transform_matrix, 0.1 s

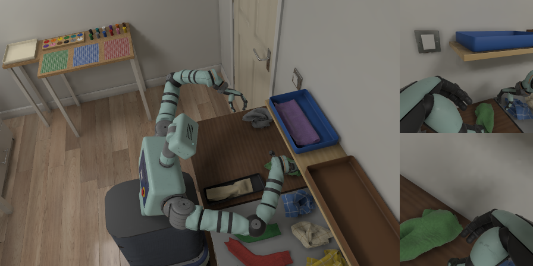R 678 -76 865, -12 30 -95, 99 0 -12, 36, tips 13 15 104, 18 64 105, 3 64 105. L 514 175 1106, 0 -71 -71, -100 0 0, 34, tips 12 -16 104, 18 -62 105, 4 -63 105. Base. Camera 181 -884 2262, 8 64 -76, 97 -22 -9
right matrix: 0.037 0.992 -0.117 0.678 0.952 0.000 0.305 -0.076 0.303 -0.123 -0.945 0.865; gripper: 0.036; thumb: 0.013 0.015 0.104; index: 0.018 0.064 0.105; middle: 0.003 0.064 0.105
left matrix: 0.000 -1.000 0.004 0.514 -0.706 -0.003 -0.708 0.175 0.708 -0.003 -0.706 1.106; gripper: 0.034; thumb: 0.012 -0.016 0.104; index: 0.018 -0.062 0.105; middle: 0.004 -0.063 0.105
base: 0.000 0.000 0.000

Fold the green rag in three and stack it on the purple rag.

right matrix: 0.059 0.985 -0.165 0.708 0.947 -0.002 0.322 -0.072 0.316 -0.175 -0.932 0.847; thumb: 0.012 0.016 0.104
left matrix: 0.000 -1.000 0.003 0.514 -0.706 -0.002 -0.709 0.175 0.709 -0.002 -0.706 1.106; thumb: 0.012 -0.016 0.105; middle: 0.004 -0.062 0.105
